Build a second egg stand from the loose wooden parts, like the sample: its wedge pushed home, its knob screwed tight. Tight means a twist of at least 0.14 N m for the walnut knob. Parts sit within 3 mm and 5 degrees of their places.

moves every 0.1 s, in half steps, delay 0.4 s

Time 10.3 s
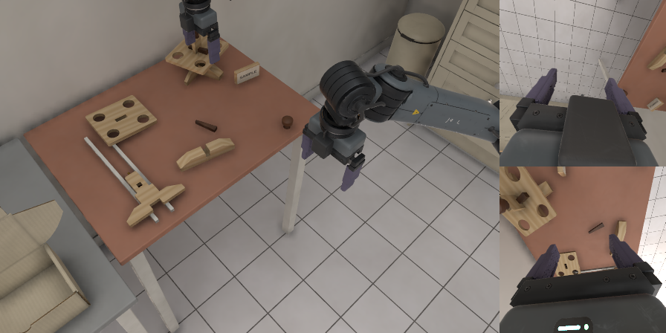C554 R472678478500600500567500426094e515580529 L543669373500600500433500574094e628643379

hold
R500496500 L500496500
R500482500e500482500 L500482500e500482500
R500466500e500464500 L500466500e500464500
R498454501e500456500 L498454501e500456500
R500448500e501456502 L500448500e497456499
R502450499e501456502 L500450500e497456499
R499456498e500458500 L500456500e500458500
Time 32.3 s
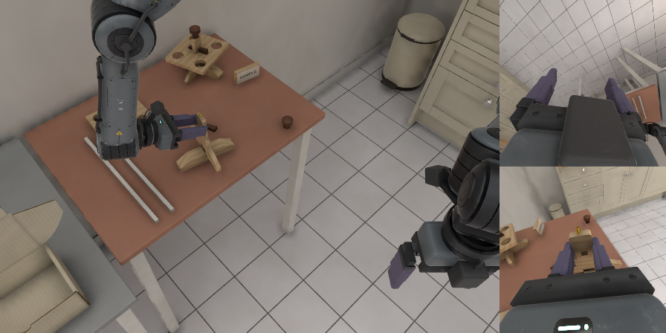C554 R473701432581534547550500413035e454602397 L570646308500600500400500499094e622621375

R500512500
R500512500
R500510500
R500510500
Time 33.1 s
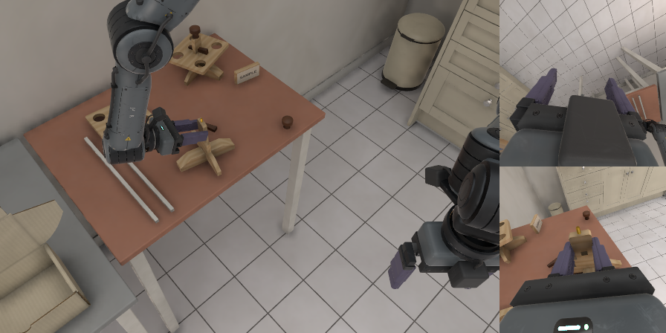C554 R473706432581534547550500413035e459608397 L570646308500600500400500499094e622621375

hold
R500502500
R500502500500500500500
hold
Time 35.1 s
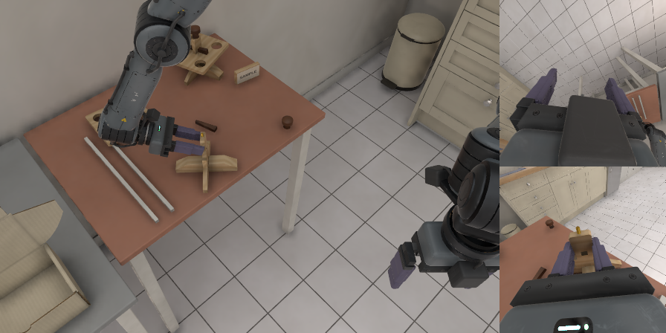C554 R474708421594534498497500400035e466615411 L570646308500600500400500499094e622621375

R500500500500500500500
hold
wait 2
R500500500500500500521
hold
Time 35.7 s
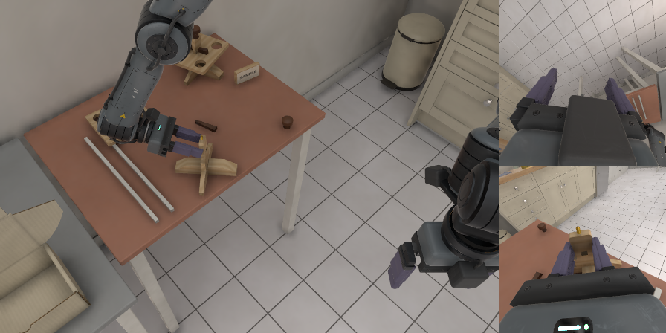C554 R474708420594534492492500400035e466615412 L570646308500600500400500499094e622621375

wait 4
R499498498
R489486499
R475470501498500501518
R464468511484494509500
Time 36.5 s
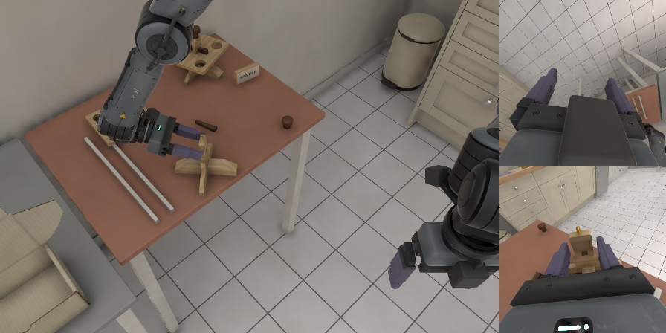C554 R474708420594534492492500400056e466615412 L570646308500600500400500499094e622621375

R461478523464484518500
R461490531446476523500
R463502535439470527500
R465508536438466530500
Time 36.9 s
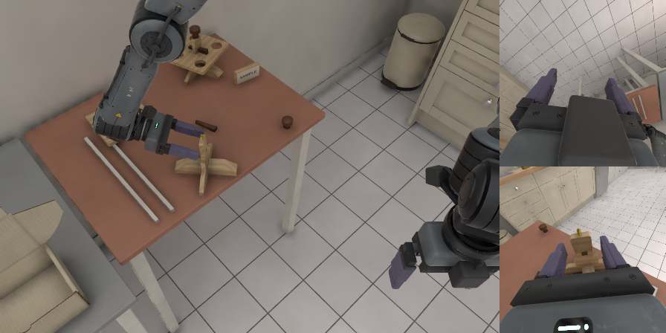C554 R471704420593535492492498400074e460611412 L570646308500600500400500499094e622621375

R467510535438462530500
R465512536440458529500e486478536
R464512534442456530500e491480538
R466512533444454530500e489478545
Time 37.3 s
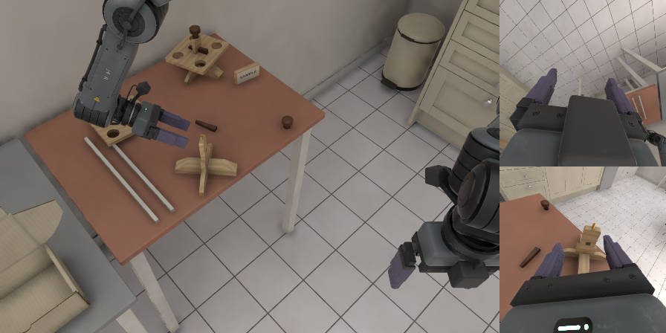C554 R462703427587549492515459410074e453603418 L570646308500600500400500499094e622621375

R467512535446452529500e489472554
R467512535446450529500e491466559
R466512533449448530500e490460564
R464514534453444529500e492458557
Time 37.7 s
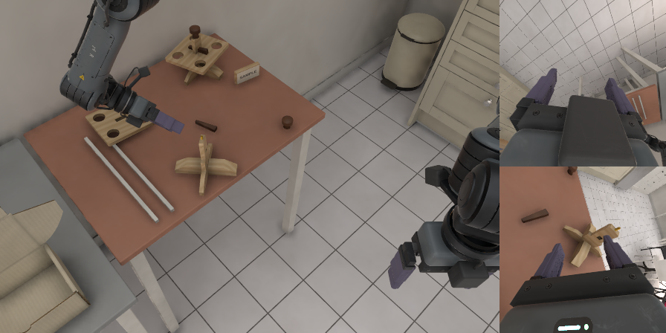C554 R455706435577564493551433446074e450598427 L570646308500600500400500499094e622621375

R464514534455442531500e493460550
R466514531459442529500
R467514535463440528500
R466514533465436530500
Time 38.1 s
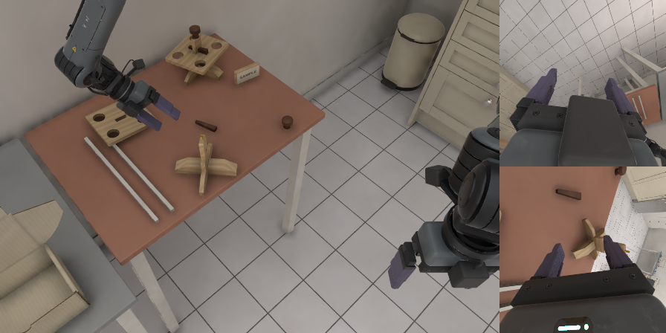C554 R448708443564577493577436499074e448590439 L570646308500600500400500499094e622621375

R467514535467436529500
R467514535469436528500
R467514535471434530500
R467514535476432530500
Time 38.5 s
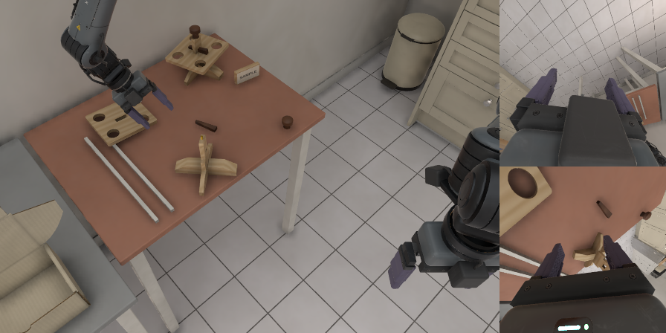C554 R440711450549587494576461553074e447583447 L570646308500600500400500499094e622621375

R467514535480430529500
R467514535484430528500
R465514536486430529500
R467514535490428528500
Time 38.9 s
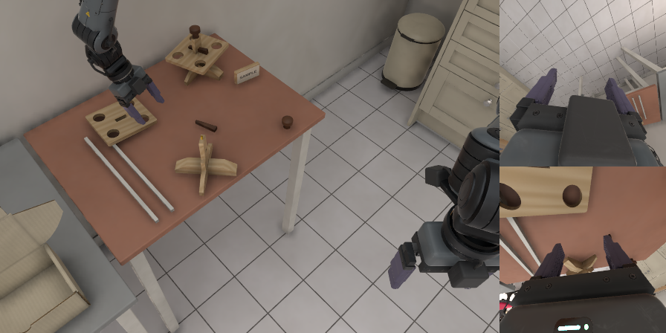C554 R433714458532595494544491590074e447579451 L570646308500600500400500499094e622621375

R467514535492428528500
R466514531496432526500
R471516530499438525500
R477514522500452521500
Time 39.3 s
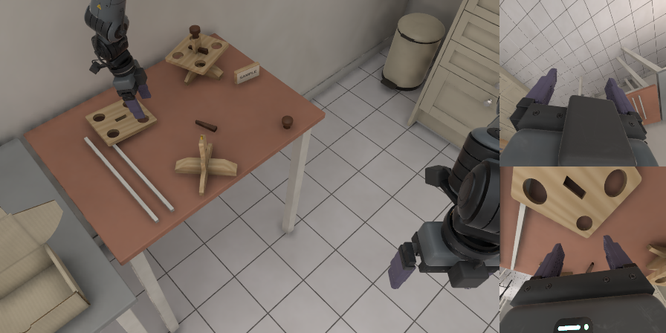C554 R425717465514599494491507599074e448580453 L570646308500600500400500499094e622621375

R486512517500466513500
R490508507500482506500
hold
R500500500
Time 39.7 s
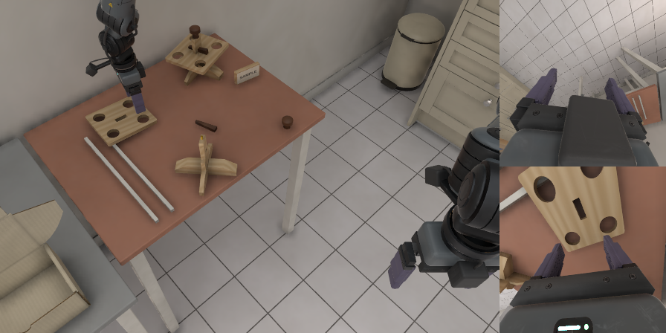C554 R418721472498600495443503582074e451584454 L570646308500600500400500499094e622621375

hold
hold
hold
R497516499
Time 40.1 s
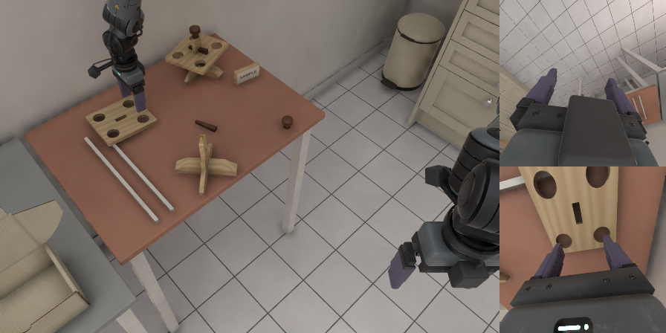C554 R417722474494600494434501575074e453586454 L570646308500600500400500499094e622621375

R497534499501500502500
R501542497
R499538498
R496530499
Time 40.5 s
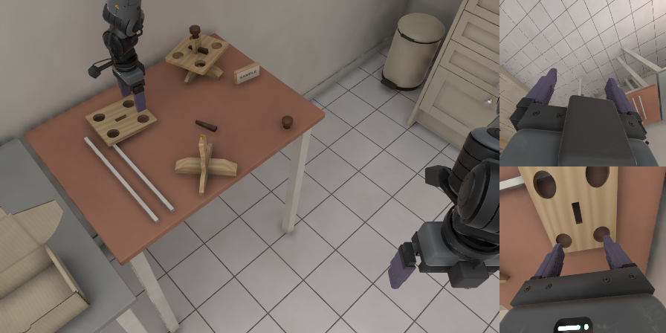C554 R416723474494600494434500575074e454588454 L570646308500600500400500499094e622621375

R497522499
R499512498
hold
hold
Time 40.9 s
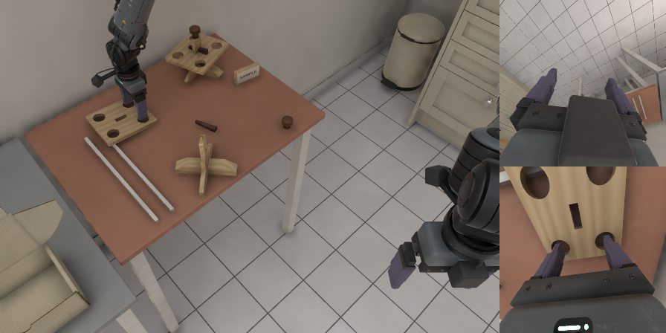C554 R416731473493600494434500575074e462601450 L570646308500600500400500499094e622621375

R501500502500500500460
R500500500500500500460
R500500500500500500460
hold
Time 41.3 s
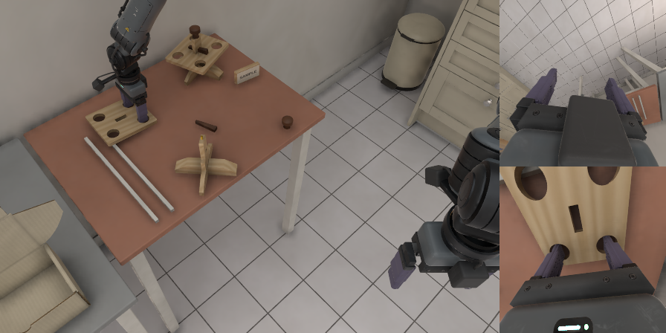C554 R416733473493600495434500575074e464604448 L570646308500600500400500499094e622621375

R500500500500500500460
R500500500500500500460
R500500500500500500460
hold
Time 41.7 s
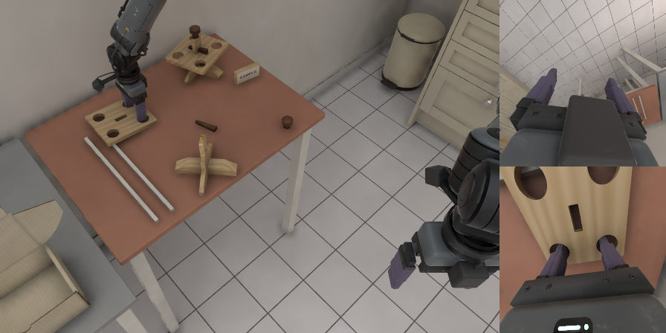C554 R416733473493600494434500575060e464604448 L570646308500600500400500499094e622621375

hold
hold
hold
hold
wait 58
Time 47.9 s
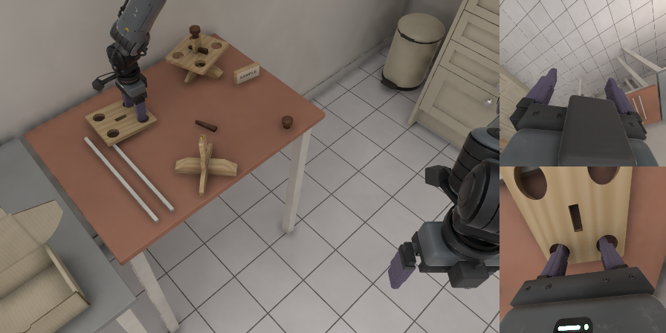C554 R416733473494600495434500575059e464604448 L570646308500600500400500499094e622621375

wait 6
R500478500
R502452499
R503432495501496502500
R516426485501494502500e429394501
R529424479501490502500e433396473
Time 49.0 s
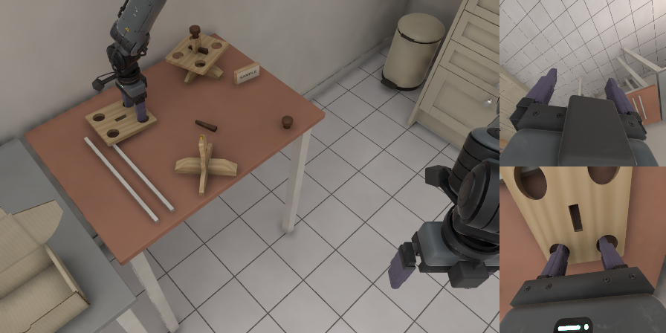C554 R416733473494600495434500575059e461600450 L570646308500600500400500499094e622621375

R547416469501484504500e430404436
R566412457503478503500e433416404
R576416449506474505500e447434395
R580426448506472506500e465456400
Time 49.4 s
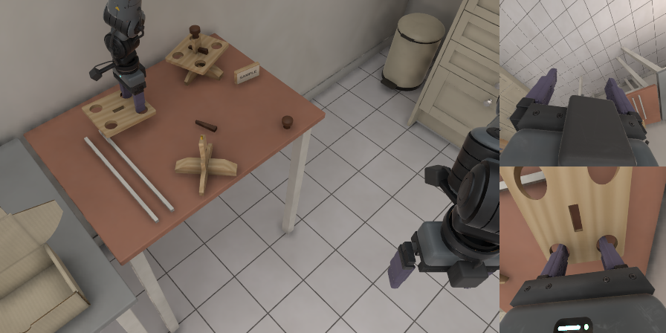C554 R419718471492600496432498573059e446577450 L570646308500600500400500499094e622621375

R585436444506470506500e479466417
R586442440507468508500e487468439
R590452439507466508500
R593464436509466508500
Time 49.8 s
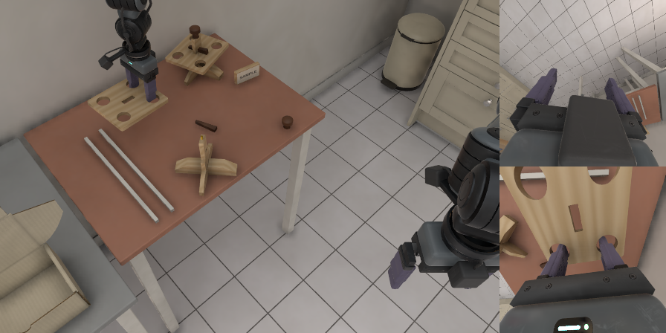C554 R433700461489599498420492560059e434562428 L570646308500600500400500499094e622621375

R595476435509466508500
R595492433509466508500
R584518441510470505500
R568540450508474504500
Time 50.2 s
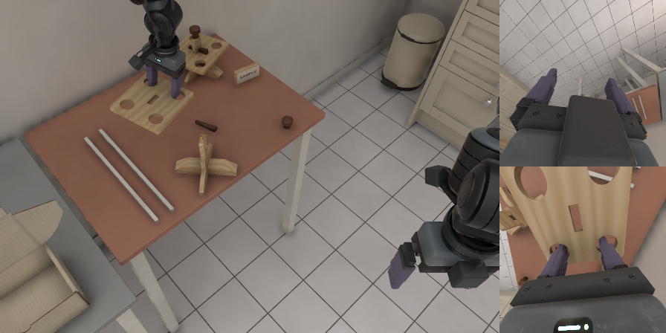C554 R453687449483598500409484538059e432556419 L570646308500600500400500499094e622621375

R539548469503484503500
R515542489501494502500
R503522495
R499506498500500500500
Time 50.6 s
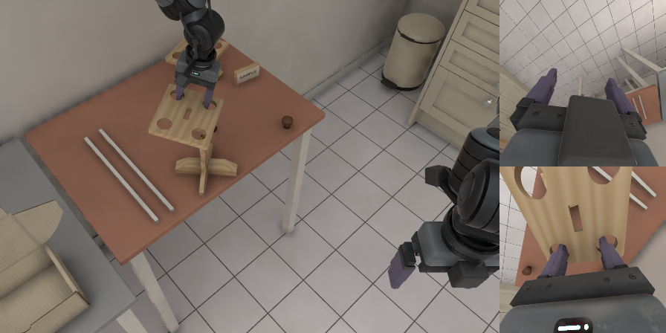C554 R472688435477597502404477513059e434565423 L570646308500600500400500499094e622621375

hold
hold
hold
hold
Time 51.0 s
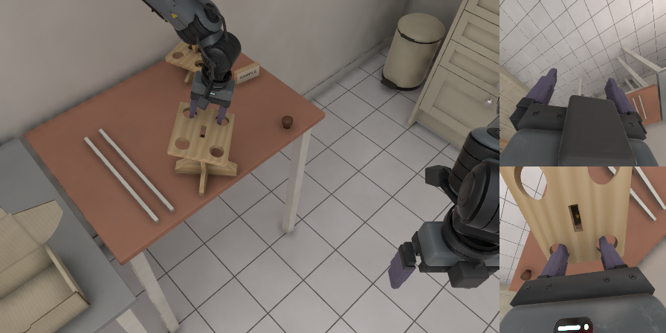C554 R476696432476597502403476508059e436571426 L570646308500600500400500499094e622621375

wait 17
R500502500
R500506500
R499510498
R499510498498500501500
R500510500
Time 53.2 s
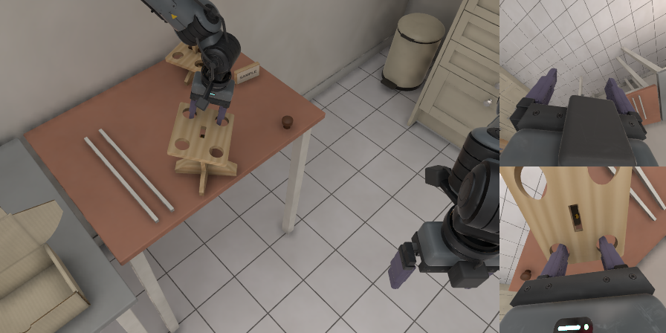C554 R476696432476597503403476508059e436571426 L570646308500600500400500499094e622621375

R501510502
R500508500
R499506498
R497504499
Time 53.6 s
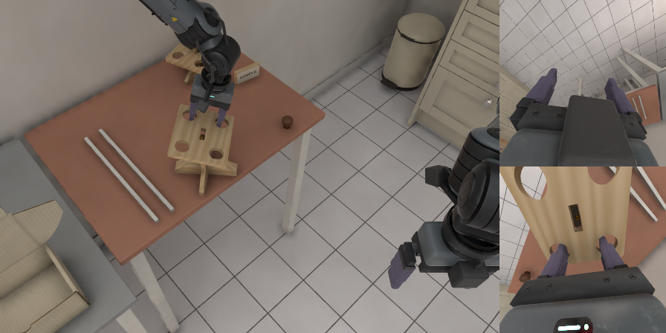C554 R476698432476597502403475508059e436572427 L570646308500600500400500499094e622621375

R496502499
R494502500499500498500
R496504499500500494500
R497504499498500486500
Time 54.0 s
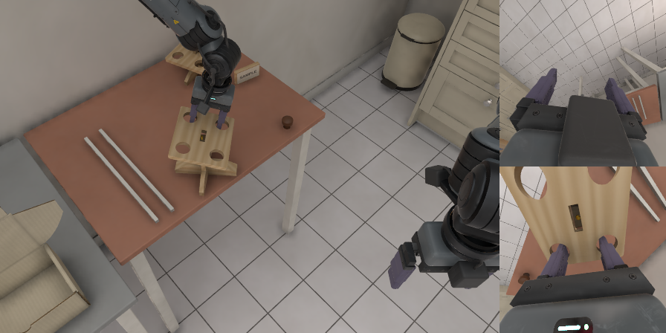C554 R476700432475597502403475508059e437574428 L570646308500600500400500499094e622621375

R500506500498500480500
R500508500497500476500
R502508499498500473500
R503506501498500480500
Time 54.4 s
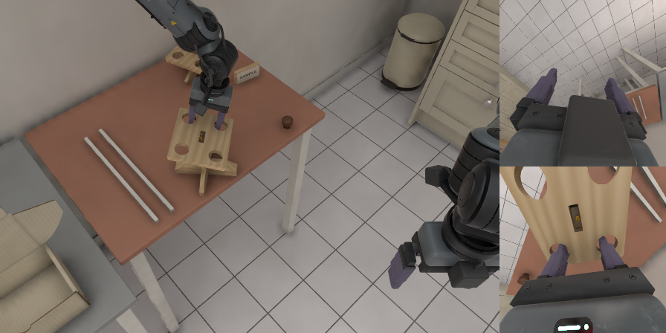C554 R475701432479598502403479508059e436572426 L570646308500600500400500499094e622621375

R501502497499500490500
hold
hold
hold
